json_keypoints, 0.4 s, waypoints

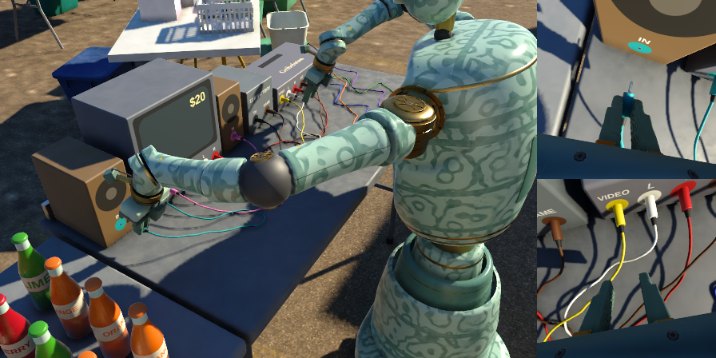R 567 -223 79, 38 0 -93, 1 -100 0, 32. L 595 529 69, 38 0 -93, 5 -100 2, 11. Base. Camera -137 1057 804, 46 -67 -59, -84 -54 -4
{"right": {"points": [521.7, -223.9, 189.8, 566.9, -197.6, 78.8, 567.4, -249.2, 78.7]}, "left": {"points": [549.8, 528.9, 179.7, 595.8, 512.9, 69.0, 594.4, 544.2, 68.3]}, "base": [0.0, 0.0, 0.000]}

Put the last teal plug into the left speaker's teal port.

{"right": {"points": [521.7, -223.9, 189.7, 566.9, -197.6, 78.7, 567.3, -249.2, 78.6]}, "left": {"points": [582.2, 534.7, 160.7, 627.5, 520.4, 50.0, 628.3, 540.8, 49.6]}, "base": [-0.1, 0.0, 0.000]}
